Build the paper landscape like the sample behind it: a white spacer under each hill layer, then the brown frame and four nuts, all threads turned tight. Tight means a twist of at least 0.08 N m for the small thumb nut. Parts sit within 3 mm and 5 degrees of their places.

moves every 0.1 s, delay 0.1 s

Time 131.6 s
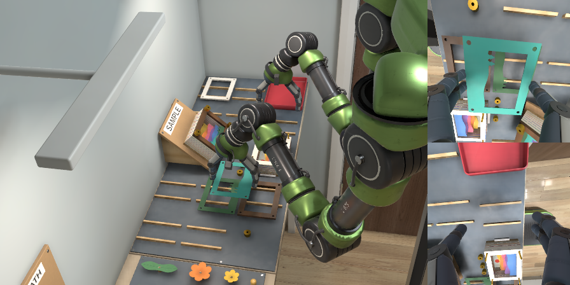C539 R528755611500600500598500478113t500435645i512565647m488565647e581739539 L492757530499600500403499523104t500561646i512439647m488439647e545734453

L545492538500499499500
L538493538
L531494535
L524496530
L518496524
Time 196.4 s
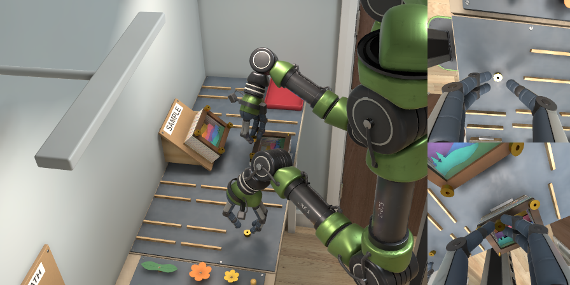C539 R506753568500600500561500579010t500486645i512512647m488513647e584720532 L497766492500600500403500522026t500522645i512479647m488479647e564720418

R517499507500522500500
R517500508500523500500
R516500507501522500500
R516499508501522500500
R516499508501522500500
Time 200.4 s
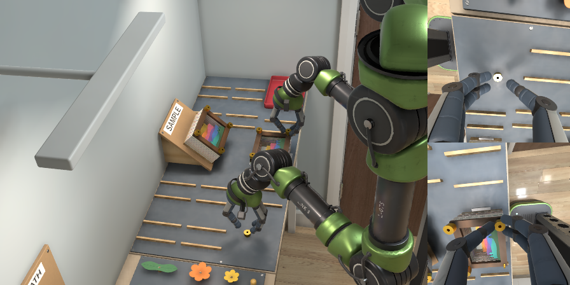C539 R533758581500600500598500478010t500486645i512512647m488513647e603716510 L497766492500600500403500522026t500522645i512479647m488479647e564720418

hold
hold
hold
Rt500502499i500499499m500498499 L500505501
Rt500499500i500499500m500499500 L500511502
Rt500498500i500502500m500502500 L500516502
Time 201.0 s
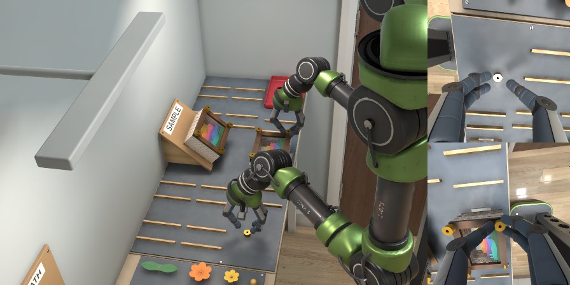C539 R533759581500600501598500478010t500485645i512512646m488513647e603716510 L496767493500600500403500522026t500522645i512479647m488479647e564720418

Rt500497500i500503500m500503500 L501517500
Rt500496500i500504500m500504500 L501514500
Rt500497500 L501510499
Ri500503500m500503500
L501502499
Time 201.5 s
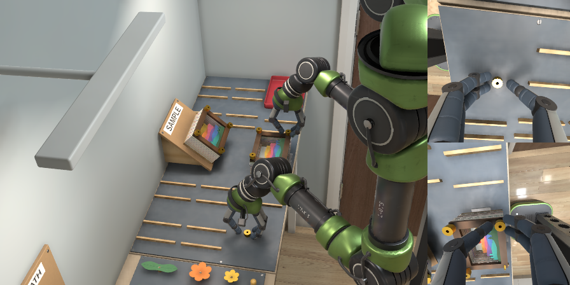C539 R533759581500600501598500478018t500481645i512516647m488517647e603716510 L496774493500600500403500522026t500522645i512479647m488479647e564720418

Ri500502500m500501500
Lt500496500i500504500m500505500
Lt500495500i500505500m500506500
Li500505500
Lt500495500i500505500m500506500
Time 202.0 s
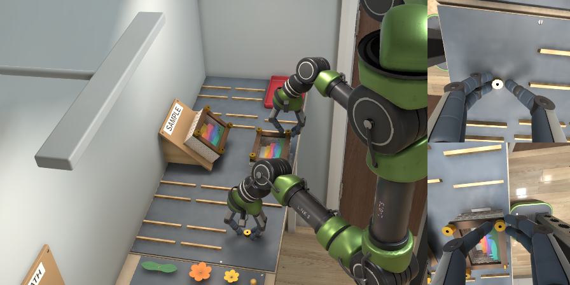C539 R533759581500600501598500478020t500481645i512518647m488518647e603716510 L497774493500600500403500522019t500518645i512483647m488483647e564720418

Lt500495500i500505500m500506500
Lt500495500i500505500m500506500
Lt500501500i500505500m500501499
Li500505500
Li500506500
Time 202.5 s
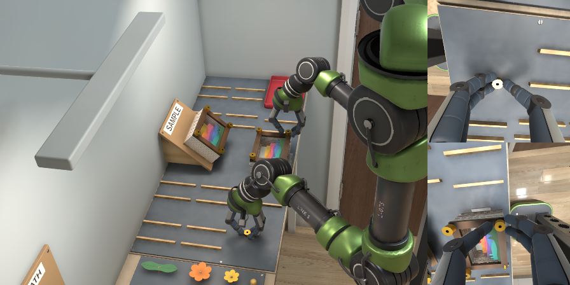C539 R533759581500600501598500478020t500481645i512518647m488518647e603716510 L497774493500600500403500522012t500516646i512489647m488486647e564720418

Li500506500
Lt500498499i500502499m500501500
Lt500495498i500502498m500503499
R501499499t500496500i500504500m500504500 L500499500i500502498
R501494500t500488500i500512500m500512500 L501495500t500495499
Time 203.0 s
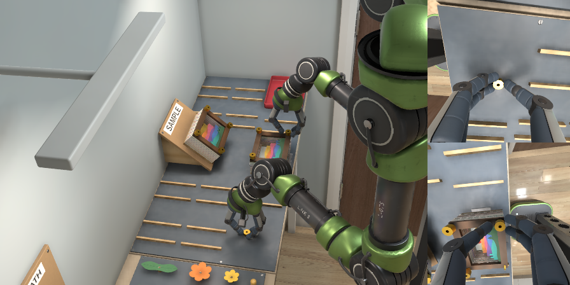C539 R533759581500600501598500478020t500481645i512518647m488518647e603716510 L497774493500600500403500522010t500516645i512492647m488487647e564720418

R501489501t500480500i500520500m500520500 L501488500t500496499m500504499
R501483509t500475500i500526500m500526500 L503478502
R500481519t500472500i500528500m500528500 L505470507i500503499
R499486535499500500500t500472500i500529500m500529500 L510469520
R499494549t500477499i500523499m500524499 L514473533
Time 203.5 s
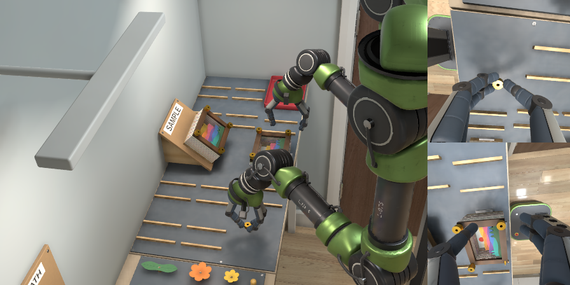C539 R533753585500600501598500478081t500450646i512548647m488548648e600717512 L498766494499600500403499522009t500516645i512492646m488487647e563720419

R499499560t500485499i500515499 L518479545
R499500564 L520483553
R499500564 L521485556
R499500562 L522486556
R499499556i500501500 L523487555
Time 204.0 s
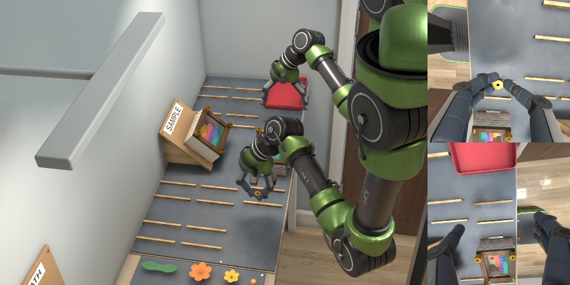C539 R533753612500600499598500478119t500431645i512567647m488567647e586720530 L506758515499600500403499522009t500516645i512492646m488487647e557720431

R500498548 L524488555
R500498539 L525490553
R500499530 L526492550
R500499521 L526495543
R500499513 L524498537
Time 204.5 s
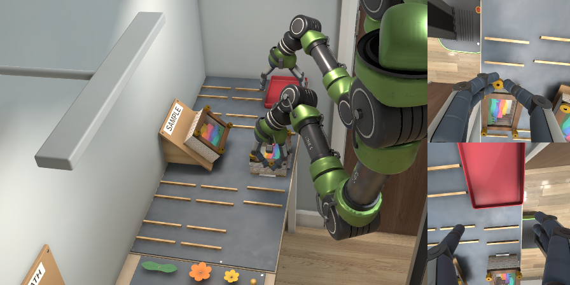C539 R534753632500600499598500478120t500431645i512568647m488567647e580718548 L518753539499600500403499522009t500516645i512492646m488487647e553716451

L520502528
L515505520
L509507512
L505507505
L502504501
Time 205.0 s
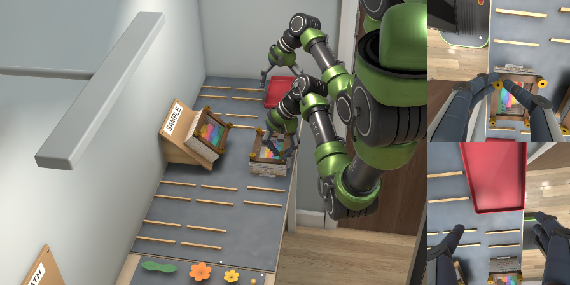C539 R534753634500600500598500478120t500431645i512568647m488567647e579718551 L526755550499600500403499522009t500516645i512492646m488487647e555712461

hold
L501500499
hold
hold
Li500502499m500505498
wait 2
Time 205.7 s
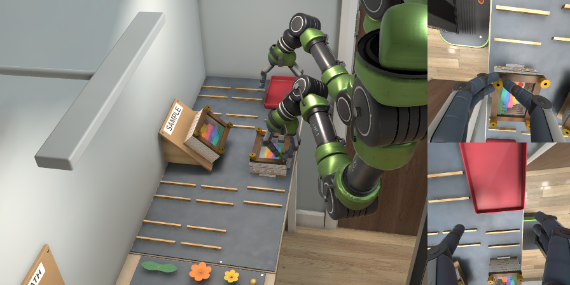C539 R534753634500600500598500478120t500431645i512568647m488567647e579718551 L526756550500600500403500522009t500516645i512492646m488487647e555712461

L501500498
L501501498
L502502497
L502502498
L501503498
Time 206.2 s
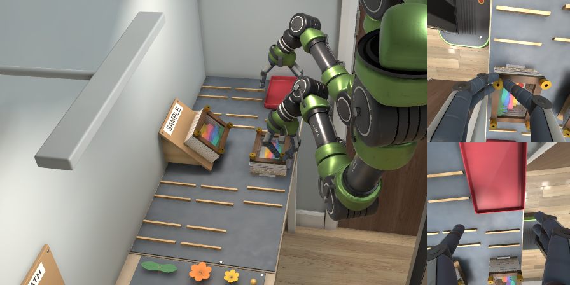C539 R534753634500600500598500478120t500431645i512568647m488567647e579718551 L526757550500600500403500522009t500516645i512492646m488487646e555712461

L501504499
L501505499
L501504499
hold
L500501499
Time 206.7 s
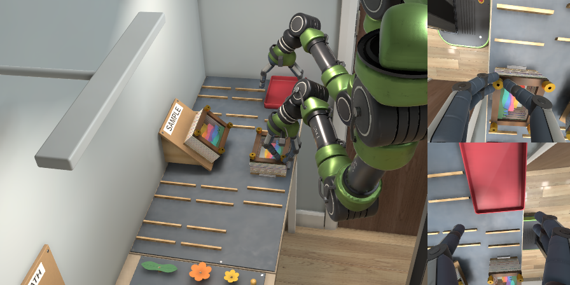C539 R534753634500600500598500478120t500431645i512568647m488567647e579718551 L526759550500600500403500522009t500516645i512492646m488487646e555712460

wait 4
Lt500498500i500501500m500502500
Lt500501500i500501500m500501500
Lt500502500i500498500m500498500
Lt500503500i500497500m500497500
Lt500504500i500496500m500496500
Lt500503500i500496500
Lt500500499
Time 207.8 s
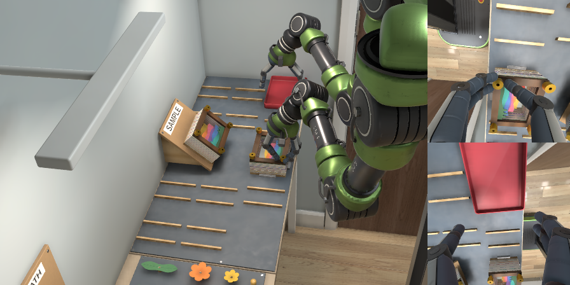C539 R534753634500600500598500478120t500431645i512568647m488567647e579718551 L526759550500600500403500522015t500519646i512489647m488484647e555712460

Lt500499500i500494500
L501496499t500506500i500488500m500493500
L501492499t500515501i500481500m500484500
R502499497 L500487500t500523500i500475500m500477500
R504499492 L497486503t500522500i500477500m500477500
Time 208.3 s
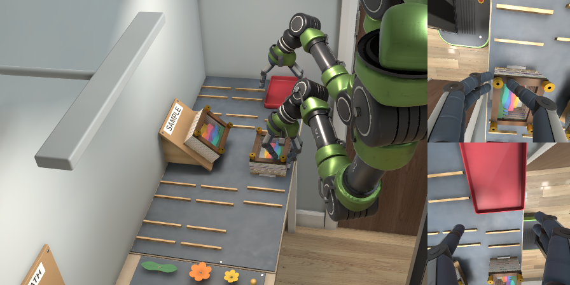C539 R534753634500600500598500478120t500431645i512568647m488567647e579718551 L526758550500600500403500522030t500525646i512478647m488477647e555712460

R508499482 L492488510
R513500470 L485492518
R518500460500496500500 L482497522
R522500451500489500500 L482498522
R524500447500483500500 L485499517500499500500
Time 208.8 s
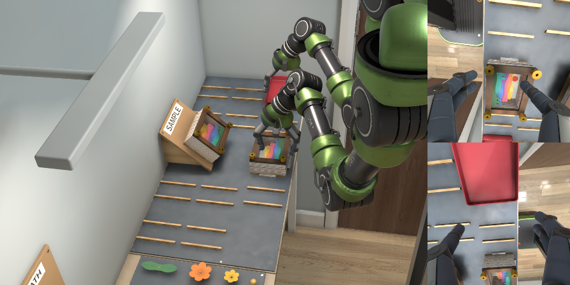C539 R537753625500600500598500479120t500431645i512568647m488567647e582719542 L522754556500600500403500522074t500546646i512455647m488455647e553709467

R525500444500480500500 L490499512
R525500444500479500500 L495499506
R525500445499478500500
R524500448499481500500
R522500452499486500500
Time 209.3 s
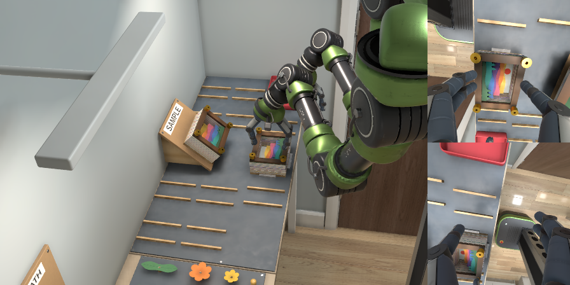C539 R547754601500600501600500508120t500431645i512568647m488567647e589719521 L518754561500600500402500521075t500546646i512455647m488455647e551706473

R519500459500492500500
R515500466
R511500475
R508500483
R505500490 L500503499
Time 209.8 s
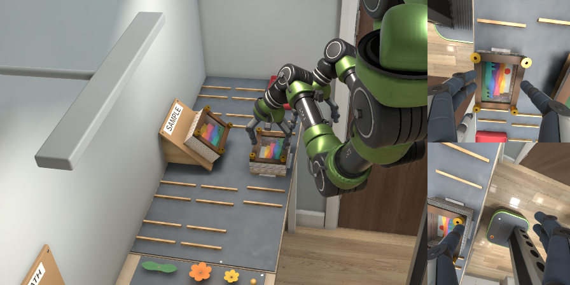C539 R554754583500600501598500521120t500431645i512568647m488567647e593716505 L518754561500600500402500521075t500546646i512455647m488455647e551706473

L500509499
L500514499
L501517499
R501501499 L501515499
R501504499 L501511499
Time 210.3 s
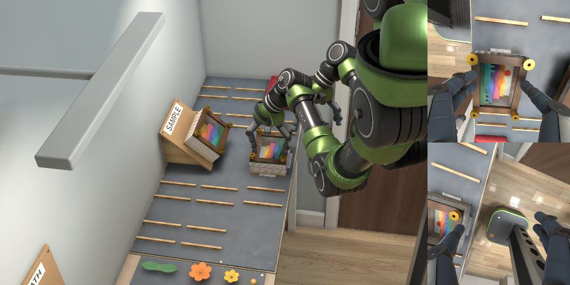C539 R555754581500600500598500521120t500431645i512568647m488567647e593715502 L517758562500600500402500521075t500546646i512455647m488455647e551706473

R501509498 L501507499
R500513499
R500514499
R500511499
R501506499
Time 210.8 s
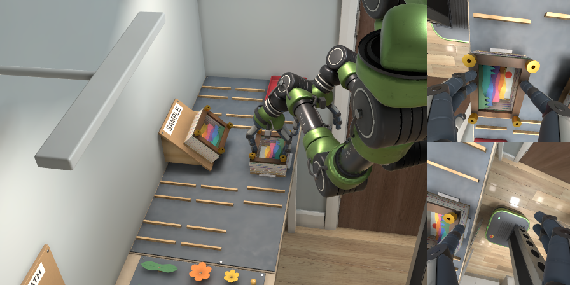C539 R555758581500600500598500521120t500431645i512568647m488567647e593715501 L518761562500600500402500522075t500547646i512455646m488454647e551706473

hold
hold
R500499499
Lm500501500
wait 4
R490499497
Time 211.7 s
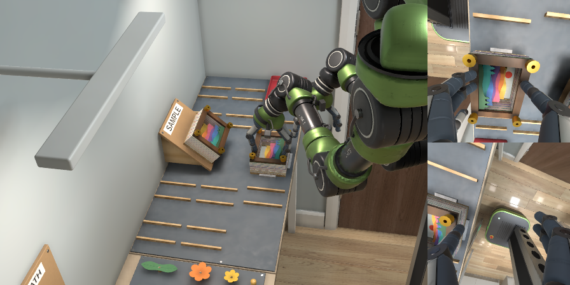C539 R555760581500600500598500521120t500431645i512568647m488567647e593715501 L518761562500600500402500522075t500547646i512455646m488455646e550706473

R481500497
R476500502
R479499511
R488499518
R498499522
